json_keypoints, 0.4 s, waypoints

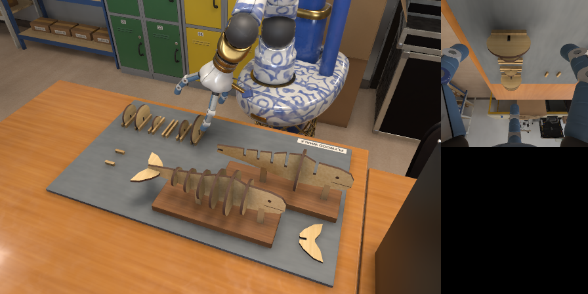R 431 -41 145, 9 -42 -90, 94 -25 21, 135, tips 0 -75 146, 65 38 147, -65 38 146. Base. Camera 1045 424 686, -62 -41 -67, -55 84 -1
{"arm": {"points": [420.1, 9.2, 253.8, 358.3, -21.1, 128.7, 504.1, -60.6, 161.9], "thumb": [0.0, -75.2, 146.4], "index": [65.2, 37.8, 146.5], "middle": [-65.2, 37.7, 146.4]}, "base": [0.0, 0.0, 0.000]}

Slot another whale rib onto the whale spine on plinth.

{"arm": {"points": [414.2, -20.2, 219.6, 352.4, -50.8, 94.6, 498.3, -89.7, 127.5], "thumb": [0.0, -74.5, 146.6], "index": [64.7, 37.8, 146.2], "middle": [-65.3, 37.8, 146.4]}, "base": [0.0, -0.1, 0.000]}
